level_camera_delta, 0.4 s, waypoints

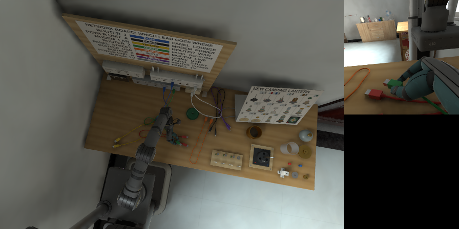R 48 1317 77, 64 64 -41, -54 0 -84, 2, tips 15 29 105, 13 52 106, 6 37 54. Base. Camera 1356, 1 98 19, 100 -1 0

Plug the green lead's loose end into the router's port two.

R507437542500464500498t501521491i504479491m500501498
